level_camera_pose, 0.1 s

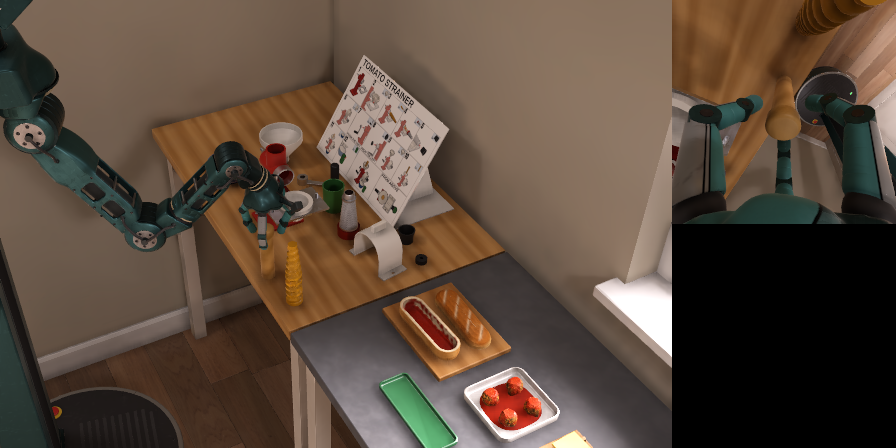R -161 1342 1613, -1 100 2, -89 0 -45, 57, tips 0 -37 152, 32 18 152, -32 18 152. Base. Camera 2335, 0 63 78, 100 0 0
R460836653499600502411500455057t500500500i500500500m500500500 B500500500

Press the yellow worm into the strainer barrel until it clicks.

R460830653499600502411500455058
